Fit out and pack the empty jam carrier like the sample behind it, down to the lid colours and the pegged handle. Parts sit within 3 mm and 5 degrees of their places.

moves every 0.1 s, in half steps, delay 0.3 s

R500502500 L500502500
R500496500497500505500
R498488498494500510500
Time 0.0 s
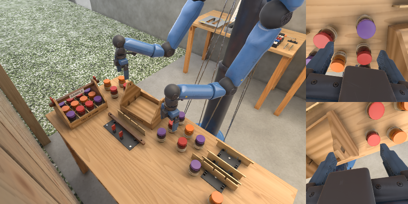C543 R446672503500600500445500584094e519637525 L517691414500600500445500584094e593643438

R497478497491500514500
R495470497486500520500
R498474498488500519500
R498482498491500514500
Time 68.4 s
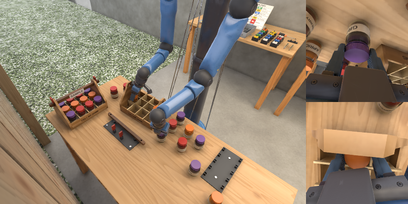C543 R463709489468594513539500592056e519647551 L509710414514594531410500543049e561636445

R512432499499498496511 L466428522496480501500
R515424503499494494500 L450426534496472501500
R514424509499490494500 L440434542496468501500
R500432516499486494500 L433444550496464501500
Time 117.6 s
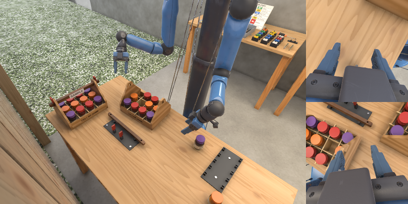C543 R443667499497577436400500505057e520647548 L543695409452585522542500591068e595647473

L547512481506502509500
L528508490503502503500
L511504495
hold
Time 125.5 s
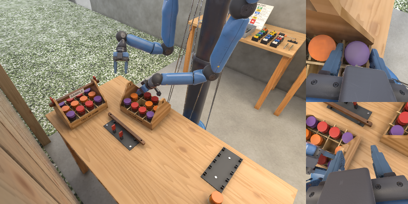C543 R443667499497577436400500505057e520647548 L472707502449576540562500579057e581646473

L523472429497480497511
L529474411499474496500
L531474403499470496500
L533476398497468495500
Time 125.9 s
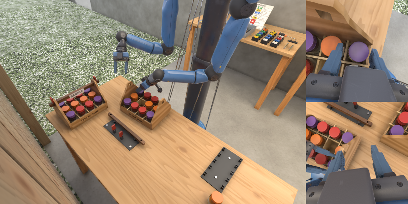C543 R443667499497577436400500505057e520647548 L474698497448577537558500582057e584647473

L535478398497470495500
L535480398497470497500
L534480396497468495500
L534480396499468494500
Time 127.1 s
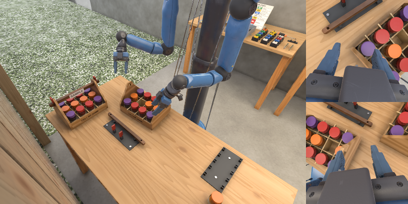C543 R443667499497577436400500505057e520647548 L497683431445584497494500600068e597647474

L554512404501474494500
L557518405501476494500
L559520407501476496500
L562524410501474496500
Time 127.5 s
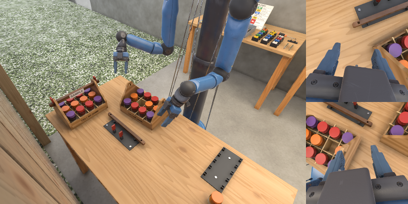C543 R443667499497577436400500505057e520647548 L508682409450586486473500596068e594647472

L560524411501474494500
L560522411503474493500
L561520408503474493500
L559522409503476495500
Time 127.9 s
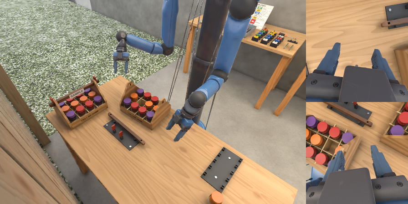C543 R443667499497577436400500505057e520647548 L521686389457588479455499589068e591647467

L560520411503474495500
L562520410503474495500
L562520410503474495500
L560518413503474495500
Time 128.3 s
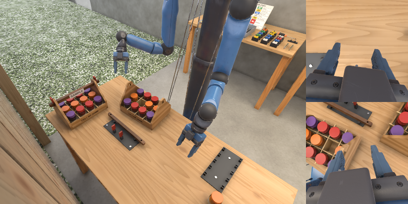C543 R443667499497577436400500505057e520647548 L535690369465590474439499579068e588646457

L558518413503474495500
L560518413503474495500
L559518415503474495500
L552516423503476497500
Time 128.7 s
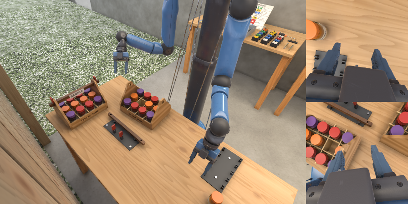C543 R443667499497577436400500505057e520647548 L548694349473592470424499565068e586642443

L545512437503480497500
L531508456503486497500
L517506474502492498500
L508504490
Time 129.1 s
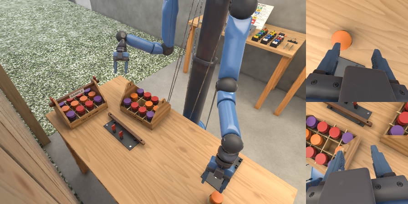C543 R443667499497577436400500505057e520647548 L561698330482593469413499549068e586635427

hold
hold
hold
L500518498
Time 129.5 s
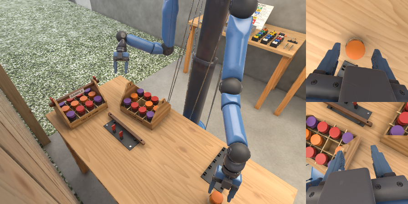C543 R443667499497577436400500505057e520647548 L566699323485594469410500543068e586630419

L502536498
L502546500
L500546502500500500491
L500534500
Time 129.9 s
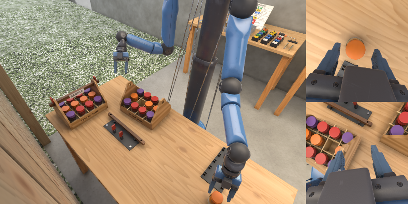C543 R443667499497577436400500505057e520647548 L566700323485594469410500543068e586630419

L500522500
hold
hold
hold
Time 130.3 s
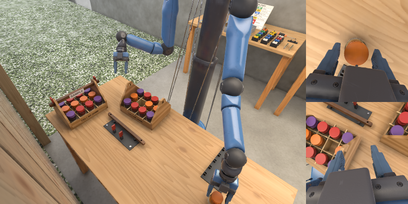C543 R443667499497577436400500505057e520647548 L566709323485594470410500543068e586627416

hold
L500502500500500500478
hold
hold
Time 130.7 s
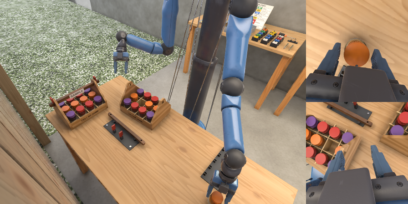C543 R443667499497577436400500505057e520647548 L566710323485594469410500543060e586627415

hold
L500500500
L500486500
L498468502
L489454513498504500500
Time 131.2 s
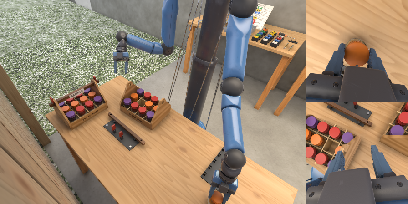C543 R443667499497577436400500505057e520647548 L566710323485594469410500543049e586627415

L478446530498508500500
L464446551498516500500
L450454569498522502500
L440464579498524502500
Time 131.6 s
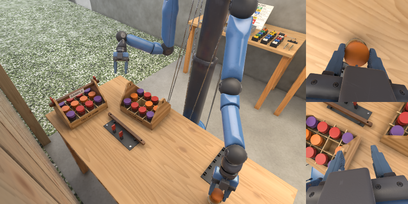C543 R443667499497577436400500505057e520647548 L564703325485594469411500545049e586630419

L436470582498526502500
L435476584498526502500
L435480586500526500500
L435484586500528500500
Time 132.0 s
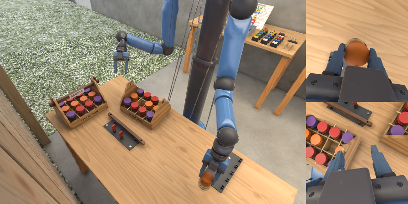C543 R443667499497577436400500505057e520647548 L553693341479593471419500559049e585638433

L433484587498528502500
L434486589498528502500
L436486588500526502500
L436488588500526502500
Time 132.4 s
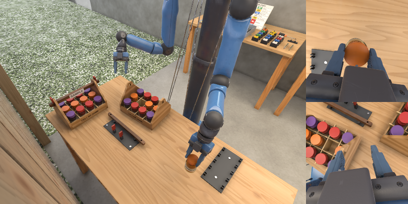C543 R443667499497577436400500505057e520647548 L539688359473593475433500574049e584643446

L435488586500528502500
L436488588500528502500
L438486588500526502500
L438486588500526500500
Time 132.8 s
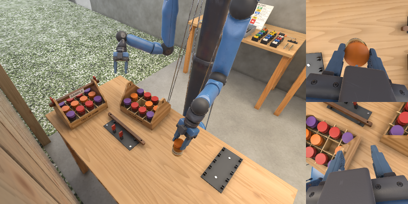C543 R443667499497577436400500505057e520647548 L525685379468593481449500586049e585645456

L438488590500528500500
L438488590500528502500
L440488589500526502500
L442490591500526500500
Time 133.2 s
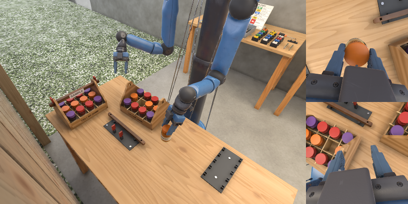C543 R443667499497577436400500505057e520647548 L511682398465593487468501595049e585646462

L445492592502526500500
L447494594502526500500
L450496595500526500500
L454500598500526500500
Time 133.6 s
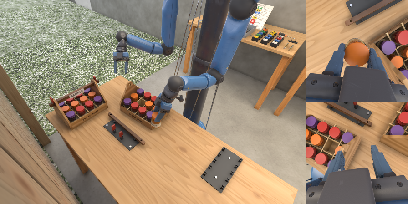C543 R443667499497577436400500505057e520647548 L498679419463593495487501599049e584647465

L457504600502526500500
L461508601502526498500
L465508602500526498500
L467510602500526498500
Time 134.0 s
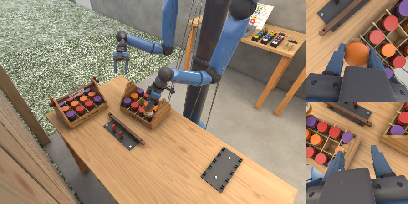C543 R443667499497577436400500505057e520647548 L487678440463593502507501600049e581646467

L471514599500524500500
L475514590500522500500
L480512574502518498500
L487508552502512498500
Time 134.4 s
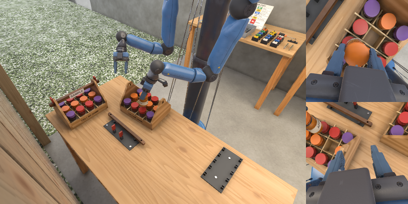C543 R443667499497577436400500506057e520647548 L479681463466594509527501596049e577646469

L494506530500508500500
L497502513
hold
hold
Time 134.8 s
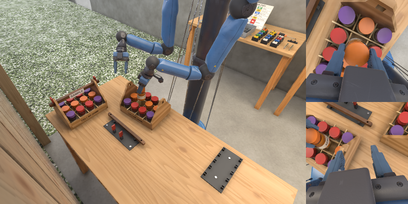C543 R443667499497577436400500505057e520647548 L476683478469594513538500592049e573645472

hold
L500516500
L500534500
L502554500
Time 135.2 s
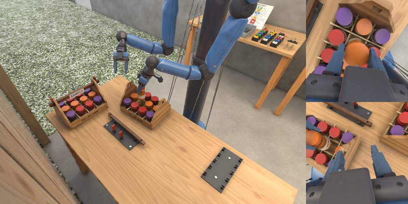C543 R443667499497577436400500505057e520647548 L475683478469594513539500592049e572645472

L502568500
L502572500
L502566500
L502550500
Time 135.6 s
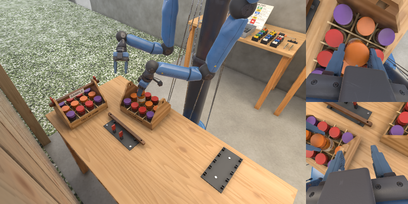C543 R443667499497577436400500505057e520647548 L475692478469594513539500592049e573645472

L502534500
L500524500
L500520500500500500510
L500512502500500500508
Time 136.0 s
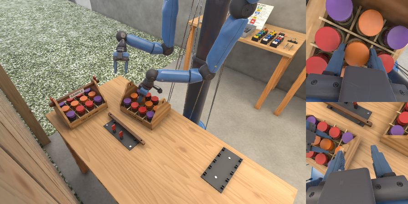C543 R443667499497577436400500505057e520647548 L475705478468594513539500592049e574645472

hold
hold
hold
hold
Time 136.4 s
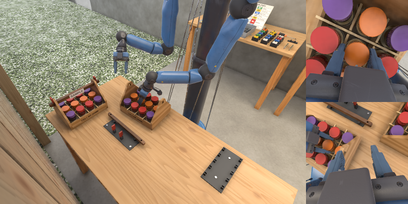C543 R443667499497577436400500505057e520647548 L475708478468594513539500592049e573645472

L500500498
L500486498
L502470498
L505460497
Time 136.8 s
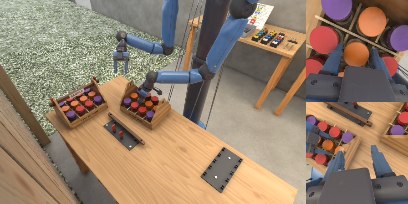C543 R443667499497577436400500505057e520647548 L475708479469594513539500592057e574645472

L511456493
L528456479
L545454463
L559454452
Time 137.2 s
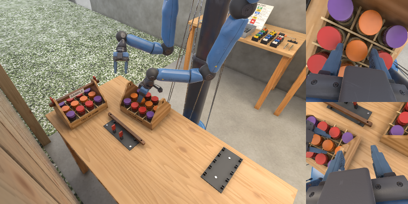C543 R443667499497577436400500505057e520647548 L476701478468594513539500592057e575645472

L564454447
L568454446
L567454444
L567456444
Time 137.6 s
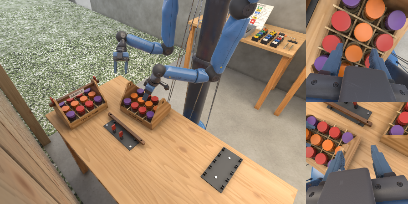C543 R443667499497577436400500505057e520647548 L487690469468594513539500592057e583647471

L568456446
L570456445
L570460445500502498500
L561466453
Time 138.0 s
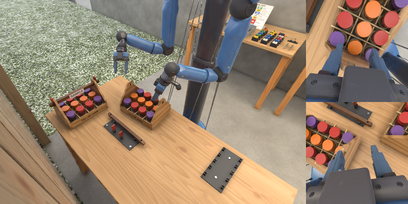C543 R443667499497577436400500505057e520647548 L502679457468594513539500592057e593647472

L551474462500500500500
L535484474
L521492483
L508496492
